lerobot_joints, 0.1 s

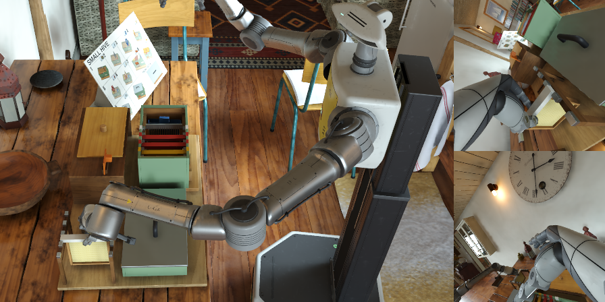R joints 51 49 7 87 -77 77 -142, 604 -221 571, -15 92 -37, 96 23 18, 104, tips 9 -10 133, 25 112 135, 7 113 135, -11 113 131. L joints 60 62 -58 68 117 -50 -87, 783 408 150, 44 4 -90, -16 99 -4, 7, tips 16 -34 135, 17 -67 136, 7 -47 80, -11 -43 71. Torso joints 717. Base. Camera 381 1365 1379, 2 -75 -67, -99 -9 6
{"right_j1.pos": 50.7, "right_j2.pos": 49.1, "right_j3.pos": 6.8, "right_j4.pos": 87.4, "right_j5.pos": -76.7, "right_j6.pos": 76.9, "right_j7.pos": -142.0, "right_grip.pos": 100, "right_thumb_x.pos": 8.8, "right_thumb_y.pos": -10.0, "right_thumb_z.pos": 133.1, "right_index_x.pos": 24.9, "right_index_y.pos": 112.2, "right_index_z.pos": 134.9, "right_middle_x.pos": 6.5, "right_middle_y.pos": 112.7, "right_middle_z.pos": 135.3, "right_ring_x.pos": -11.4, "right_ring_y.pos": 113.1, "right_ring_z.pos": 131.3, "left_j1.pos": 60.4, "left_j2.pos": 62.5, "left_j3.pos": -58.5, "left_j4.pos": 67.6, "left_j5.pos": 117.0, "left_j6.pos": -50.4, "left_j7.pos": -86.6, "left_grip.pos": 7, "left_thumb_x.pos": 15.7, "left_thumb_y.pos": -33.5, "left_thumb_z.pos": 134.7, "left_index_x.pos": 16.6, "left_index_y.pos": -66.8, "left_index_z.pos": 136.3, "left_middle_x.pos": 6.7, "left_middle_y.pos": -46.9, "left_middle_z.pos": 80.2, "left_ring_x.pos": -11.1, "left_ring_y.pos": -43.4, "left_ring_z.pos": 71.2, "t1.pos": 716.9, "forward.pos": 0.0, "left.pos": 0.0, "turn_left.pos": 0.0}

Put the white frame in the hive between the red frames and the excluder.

{"right_j1.pos": 50.8, "right_j2.pos": 49.1, "right_j3.pos": 6.8, "right_j4.pos": 87.4, "right_j5.pos": -76.7, "right_j6.pos": 76.9, "right_j7.pos": -142.0, "right_grip.pos": 100, "right_thumb_x.pos": 8.8, "right_thumb_y.pos": -9.9, "right_thumb_z.pos": 133.1, "right_index_x.pos": 24.9, "right_index_y.pos": 112.2, "right_index_z.pos": 134.9, "right_middle_x.pos": 6.5, "right_middle_y.pos": 112.7, "right_middle_z.pos": 135.4, "right_ring_x.pos": -11.4, "right_ring_y.pos": 113.0, "right_ring_z.pos": 131.4, "left_j1.pos": 60.4, "left_j2.pos": 62.5, "left_j3.pos": -58.5, "left_j4.pos": 67.5, "left_j5.pos": 117.0, "left_j6.pos": -50.4, "left_j7.pos": -86.6, "left_grip.pos": 0, "left_thumb_x.pos": 17.2, "left_thumb_y.pos": -52.0, "left_thumb_z.pos": 128.1, "left_index_x.pos": 19.6, "left_index_y.pos": -48.4, "left_index_z.pos": 128.7, "left_middle_x.pos": 6.7, "left_middle_y.pos": -46.9, "left_middle_z.pos": 77.2, "left_ring_x.pos": -11.0, "left_ring_y.pos": -43.4, "left_ring_z.pos": 69.2, "t1.pos": 716.8, "forward.pos": -0.1, "left.pos": 0.2, "turn_left.pos": 0.0}
